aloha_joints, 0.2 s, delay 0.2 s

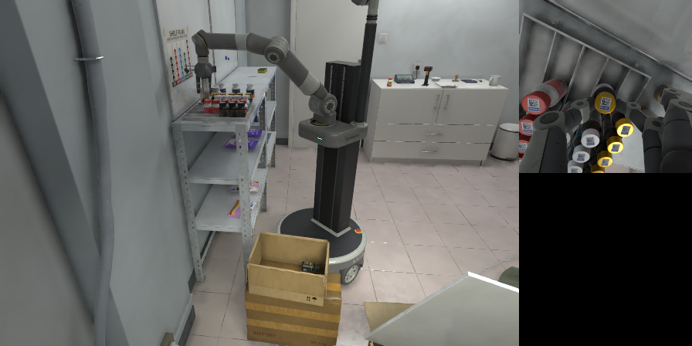R joints 10 40 -57 64 -4 106 19, 529 -429 1179, -1 -8 -100, -37 -92 8, 28, tips 0 -28 176, 30 97 176, 0 24 178, -30 105 172. Torso joints 744. Base. Camera 1325 1140 1577, -52 -72 -46, -80 60 -3
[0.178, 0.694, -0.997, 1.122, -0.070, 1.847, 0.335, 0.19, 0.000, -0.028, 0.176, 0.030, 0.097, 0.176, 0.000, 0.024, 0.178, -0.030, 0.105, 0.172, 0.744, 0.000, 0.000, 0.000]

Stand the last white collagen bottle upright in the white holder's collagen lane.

[0.223, 0.680, -0.972, 1.141, -0.025, 1.849, 0.299, 0.09, 0.000, -0.020, 0.173, 0.030, 0.096, 0.176, 0.000, 0.012, 0.174, -0.030, 0.109, 0.170, 0.744, 0.000, 0.000, 0.000]
